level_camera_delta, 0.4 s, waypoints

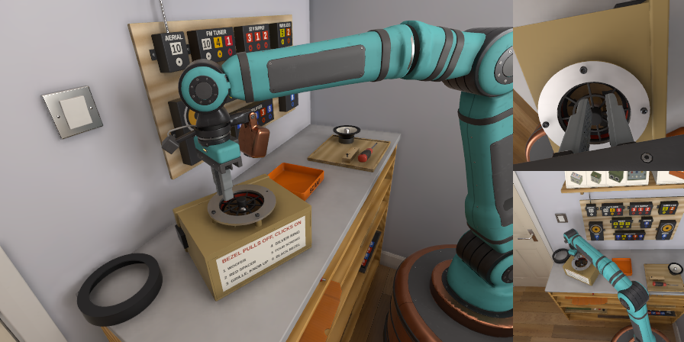R -100 303 502, 0 100 1, -57 0 82, 18. Camera 1301, -5 46 89, 99 10 0

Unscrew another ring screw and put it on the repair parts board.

R472499469499514500500
